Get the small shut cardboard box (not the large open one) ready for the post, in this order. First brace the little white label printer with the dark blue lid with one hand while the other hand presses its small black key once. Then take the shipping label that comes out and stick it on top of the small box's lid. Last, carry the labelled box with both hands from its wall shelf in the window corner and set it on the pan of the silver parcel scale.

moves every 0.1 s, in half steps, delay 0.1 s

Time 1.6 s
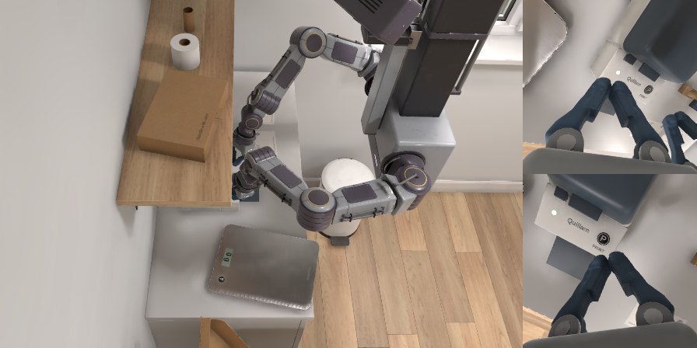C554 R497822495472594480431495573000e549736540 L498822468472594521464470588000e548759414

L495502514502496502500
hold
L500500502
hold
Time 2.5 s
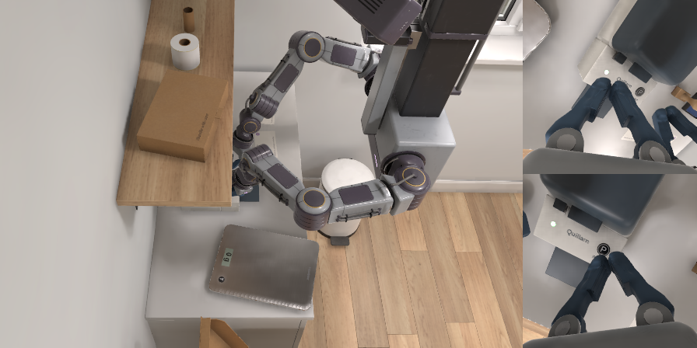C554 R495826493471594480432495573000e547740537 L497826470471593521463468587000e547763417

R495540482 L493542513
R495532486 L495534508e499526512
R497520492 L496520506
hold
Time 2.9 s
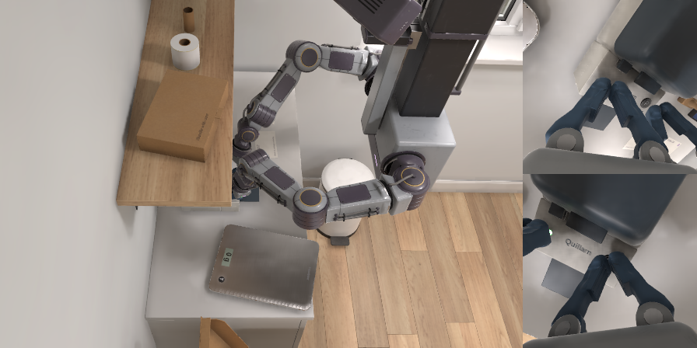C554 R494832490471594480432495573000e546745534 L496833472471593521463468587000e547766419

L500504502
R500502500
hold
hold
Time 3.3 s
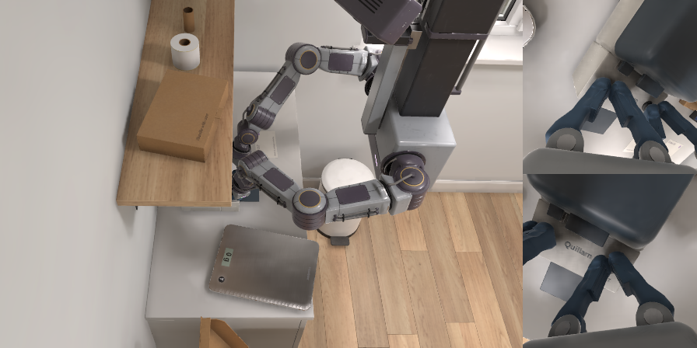C554 R494833490471593480432495573000e546745534 L496834473471593521463468587000e547767419

hold
L500502500
L500504500
L500506500
L500506500
L500508500
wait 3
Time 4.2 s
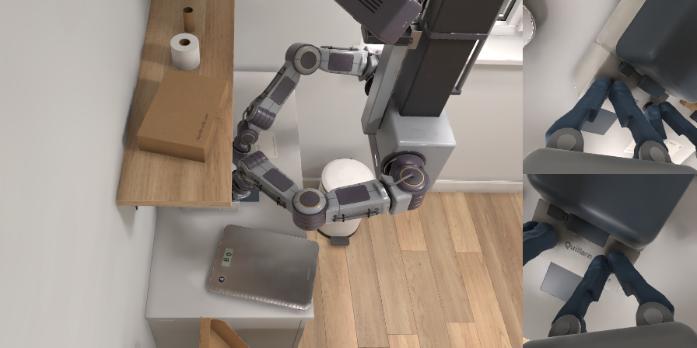C554 R494833490471593480432495573000e546745534 L496834473471593522463468587000e547767419

R500502500
R500508500 L500506500
R500512500 L500504500
R500514500
R500514500
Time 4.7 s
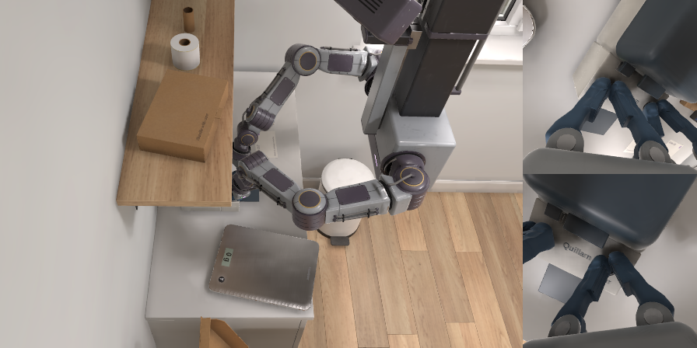C554 R494834490471593480432495573000e546746534 L496834473471593521463468587000e547767419

R500516500
R500500500
hold
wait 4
R510484503
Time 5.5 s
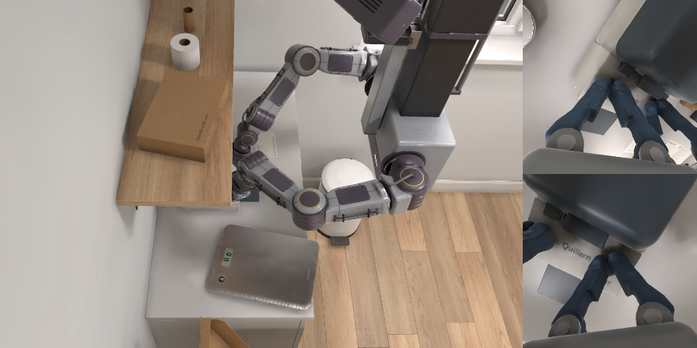C554 R494834490471593480432495573000e546746534 L496834473471593521463468587000e547767419

R517472507
R517472507
hold
hold
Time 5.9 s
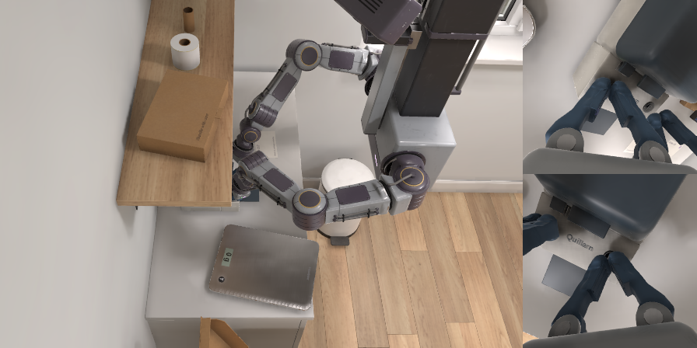C554 R496831491471593480432494573000e547742536 L496834473471593521463468587000e547767419

hold
hold
hold
Re493516519
Re488532533
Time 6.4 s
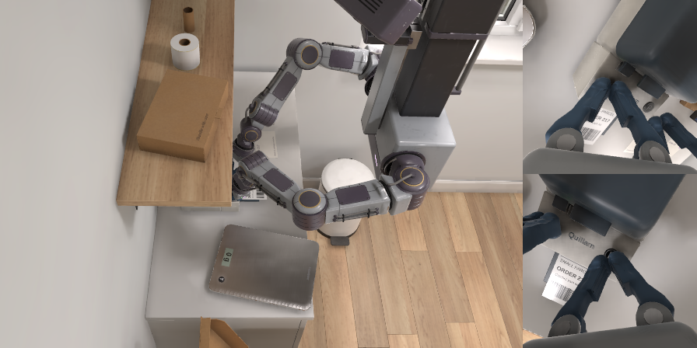C554 R496830491471593479432495573000e546742536 L496834473471593521463468587000e547767419

Re485546541
Re485556541
Re487562535
Re490564533
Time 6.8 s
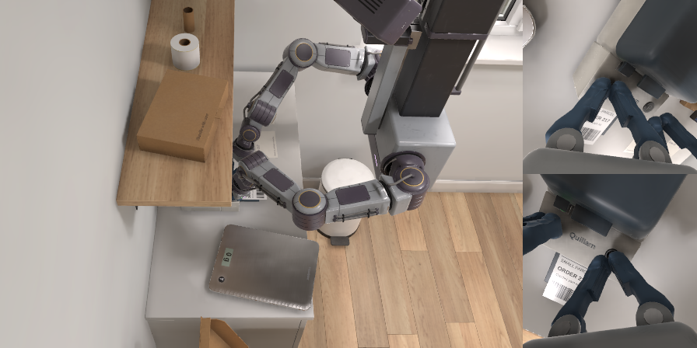C554 R496830490471593479432495573000e544751543 L496834473471593521463468587000e547767419

Re492568527
Re496568520 Le500498500
R500502502500500500521e499568516 Le500496500
R513504509502496506500e502552528
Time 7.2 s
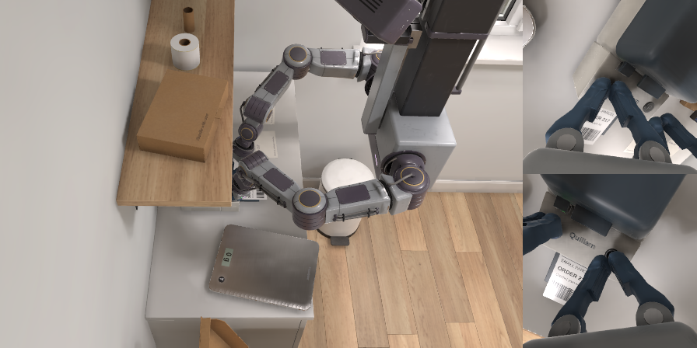C554 R496830490471593479432495573000e543762547 L496834473471593522463468587000e547767419

R531502518507486515500 Le500508502
R552502524510478525500
R564500529510472531500
R571502531513470533500
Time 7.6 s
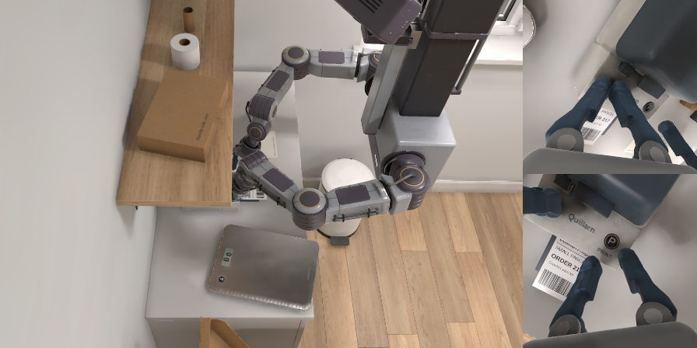C554 R503830494462590480426483565021e544765555 L496834473471593521463468587000e547767419

R573502533513470533500
R575502530513470533500
R575502530513470535500
R570504527513468535500
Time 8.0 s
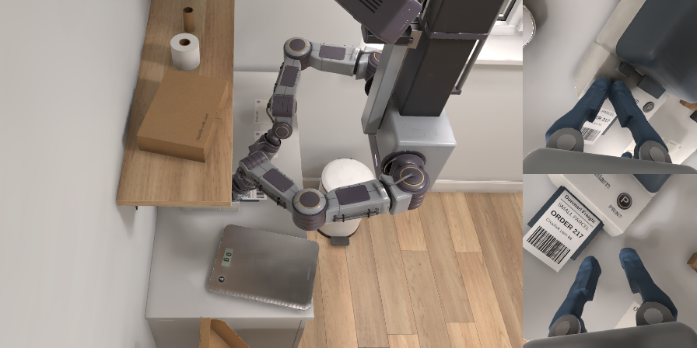C554 R515830499448583479421463550021e546765565 L496834473471593521463468587000e547767419

R566508523515468535500e512518529
R557512514515468533500
R548516502515470533500
R538520493513470535500
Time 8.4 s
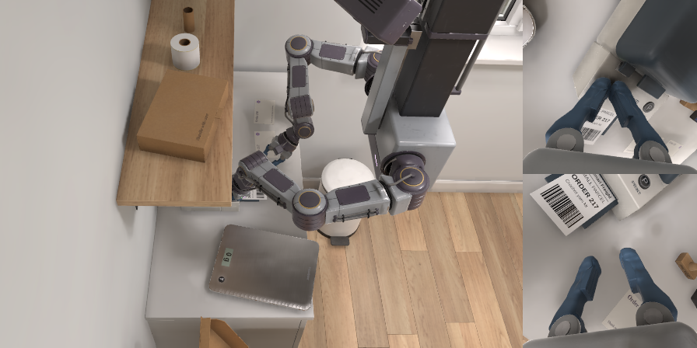C554 R524832502437573474423445532021e548768569 L496834473471593521463468587000e547768419

R529522486513468535500
R525524480513468535500
R516524477513470535500
R508526479513472535500
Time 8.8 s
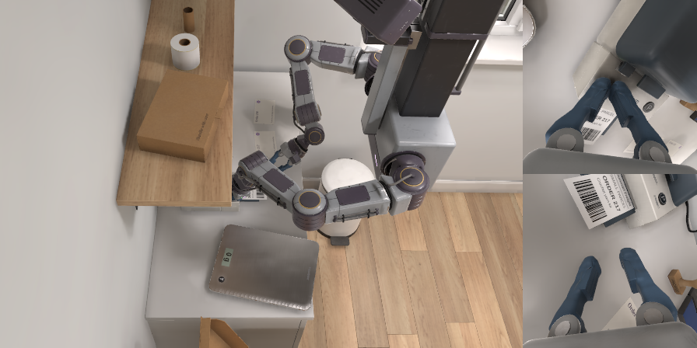C554 R530836498429562467431429514021e546764563 L496834473471593521463468587000e547768419

R499524482515472537500
R494522480515470537500
R494520476515470537500
R494520472513470533500e535526355
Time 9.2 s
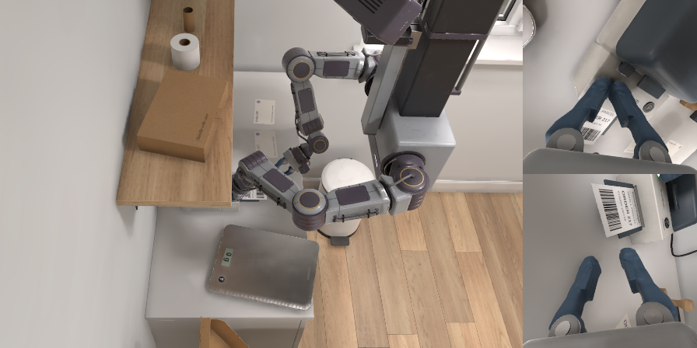C554 R529840494423550459446416498021e545754529 L496834473471593521463468587000e547768419

R490514473510474529500e527554410
R486510475508478523500e513578463 L500506500
R480504477506480524500e503580492
R474502476506480524500e500562502 L500504500
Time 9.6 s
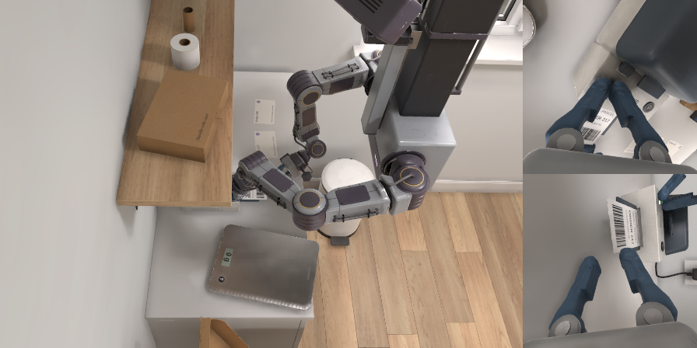C554 R527843490423541451460409486021e548763520 L496834473471593522463468587000e547768419

R468502472506480524500e497540512
R468504470505486518500e490520527
R470500474e485508543
R479500484e487498535
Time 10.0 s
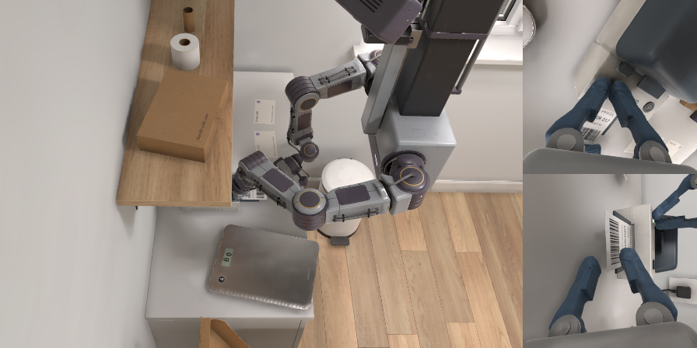C554 R522843486423534446472406480021e547768523 L496834473471593521463468587000e547768419

Re492500525
hold
hold
hold
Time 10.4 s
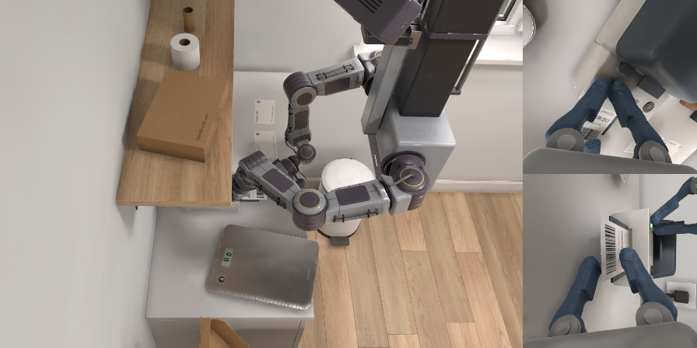C554 R521843485423534446472406480021e546768526 L496834473471593521463468587000e547768419

R500500500500500498479 L500506500
hold
hold
hold
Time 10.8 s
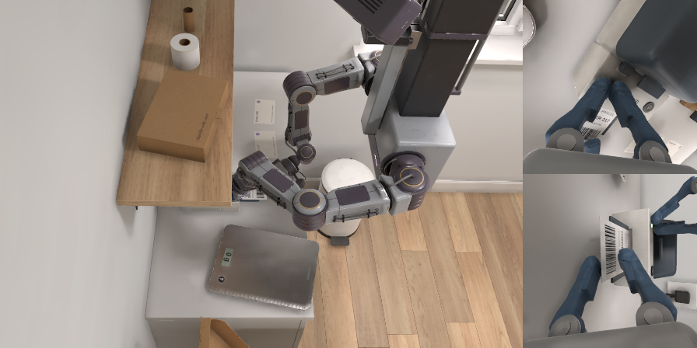C554 R521843485423535446472406480011e546768527 L496834473471593522463468587000e547768419

hold
hold
hold
hold
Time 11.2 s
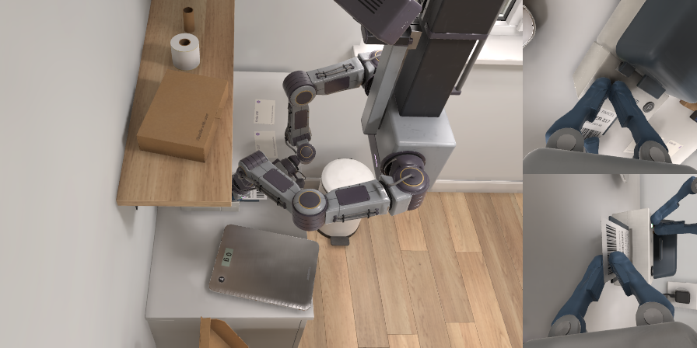C554 R521843485423534446472406480000e546768527 L496834473471593522463468587000e547768419

hold
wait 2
R502500502500500500500
hold
R502498502 L504500500498504502500
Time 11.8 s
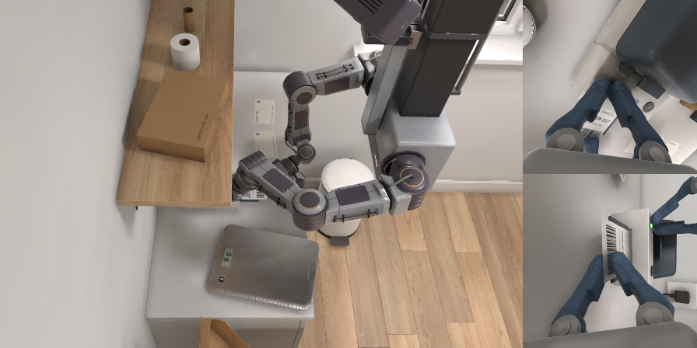C554 R521843485423534446472406480000e546768526 L496834473471593522463468587000e547768419

R504496500 L510492497494508504500
R506492500e498496504 L520482494491516509500
R506490500e499500508 L525468492487522513500
R506486502e497498510 L533464491485528517500
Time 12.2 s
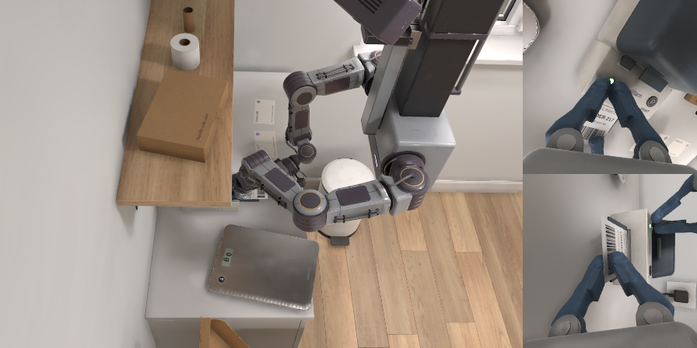C554 R521841485423534446472406480000e546768527 L499832472469593520470471591000e547766417

R508486501e496494506 L538466493483532519500
R510482501e500496500 L542476493482536521500
R512478499e502492494 L540482495480536522500
R512474501e500492498 L538490495480536522500
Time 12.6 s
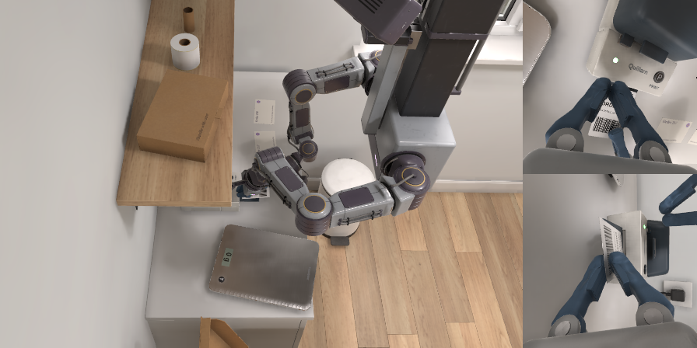C554 R523839485423535446472406480000e546767527 L505827471461590517492478597000e549763412

R512470501e500492500 L538492495480536522500
R512466503500498500500e497494514 L540494495480536522500
R514464505500494500500e488506557 L540496495480538522500
R513458509500492500500e485508589 L540496495480536522500
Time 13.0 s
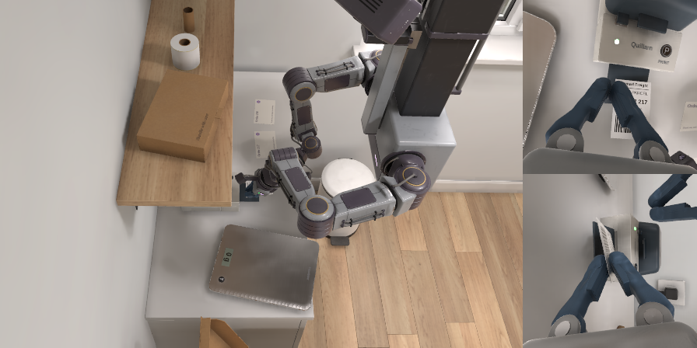C554 R526833486424535445471406479000e545765530 L511826470453587516514490599000e550761409

R509454511498488502500e487500593 L540496497482536521500
R505452512498488502500e490486581 L542496497482536521500
R505456510498486502500e495474569 L542496497481536519500
R505460510498488500500e500468558 L542498497479536520500
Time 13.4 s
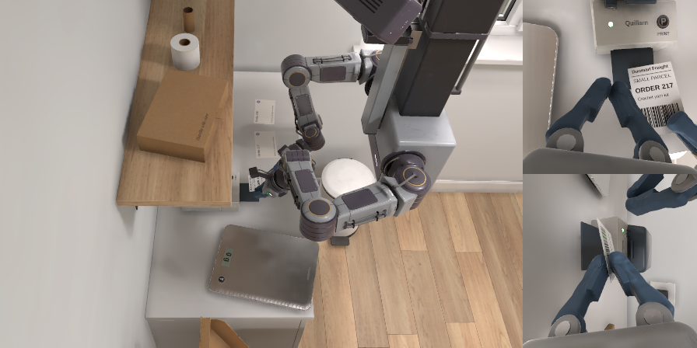C554 R527826488427535441473406478000e543763544 L518825469446582517534503594000e551760407

R505464512498488500500e502468552 L540496497480536522500
R505468510498490500500e503472544 L540496497480536522500
R505472508500492500500e505472536 L540496497480536522500
R504480506500494500500 L534496497483528517500
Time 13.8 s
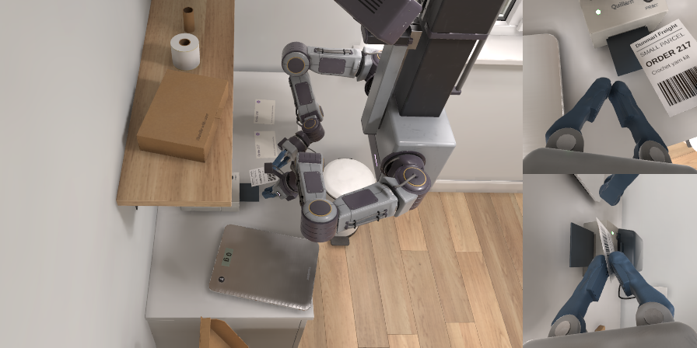C554 R528821489431534437475406477000e543758551 L525824469439577520551519584000e551759406

L522498498491518511500
hold
hold
hold
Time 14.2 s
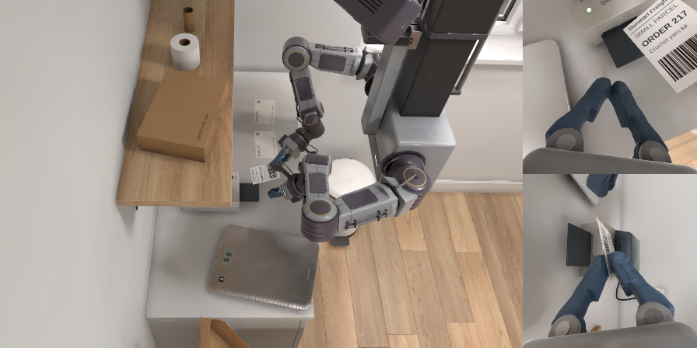C554 R528819490432534436475406476000e544757553 L527824468437575521557525578000e551759406

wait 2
R498494500e500496502 L500496500e500490502
R500484500e500484500 L500486500
R500474500e500474502 L500474500e500470502
R500462500e500462500 L500462500e500462502
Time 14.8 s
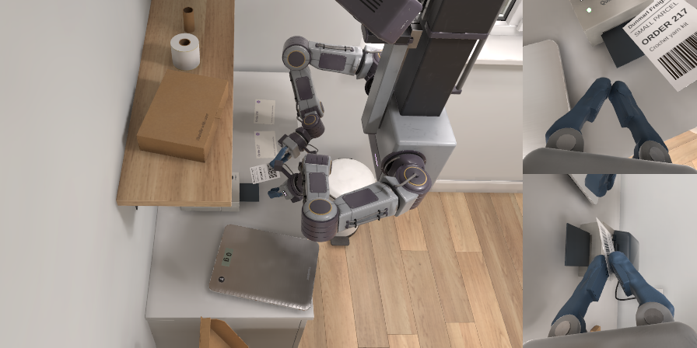C554 R528818490432534436475406477000e544755553 L527823468437575521557525578000e551757406

R500450500e500450502 L500450500e500450502
R498438500e502438502 L498438500e500440502
R498440500e500440500 L498440500e500442502
R500440500e500438500 L500438500e500440502
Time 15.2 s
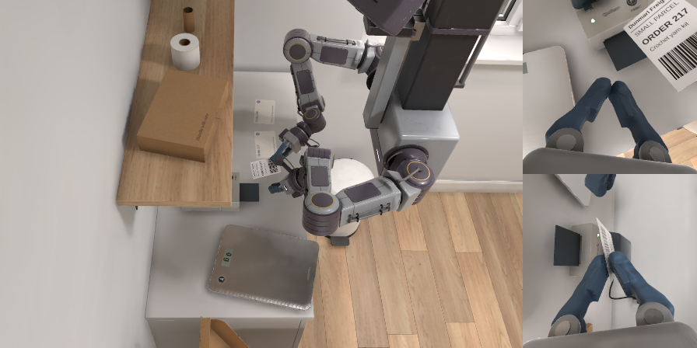C554 R528809490432534436475406477000e544746553 L527814468437575521557525578000e551748406

R500448500e500450500 L500448500e500448500
R500446500e500446500 L500446500e500446500
R500446500e500446500 L500446500e500446500
R500446500e500446500 L500446500e500446500
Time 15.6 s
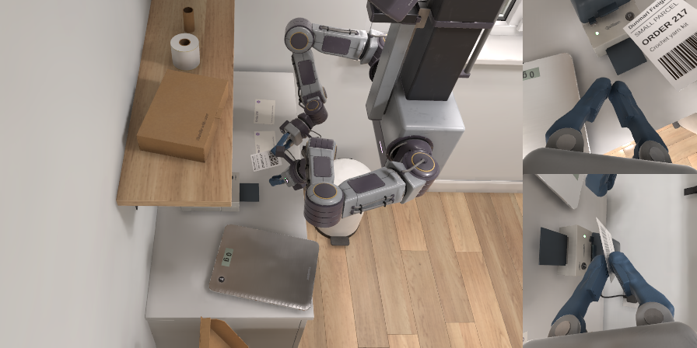C554 R528800490432534436475406477000e544736553 L527805468437575521557525578000e551739406

R500446500e500446500 L500446500e500446500
R500444500e500444500 L500444500e500444502
R500448500e500448500 L500448500e500448500
R500450500e500452500 L500450500e500450500
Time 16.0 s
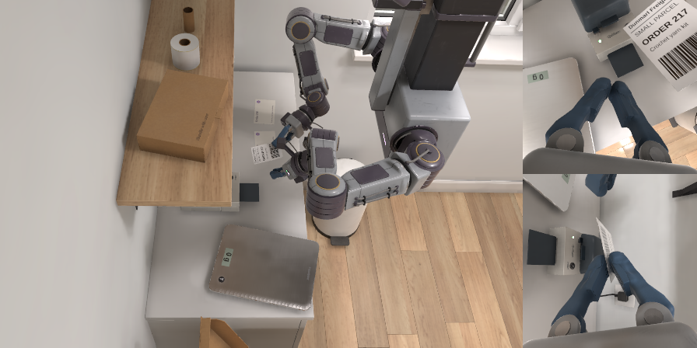C554 R528791490432534436475406476000e544727553 L527796468437575521557525578000e551730407

R500448500e500450500 L500448500e500448500
R500444500e500446500 L500446500e500444500
R500442500e500444500 L500444500e500442500
R500440500e500440500 L500440500e500440502
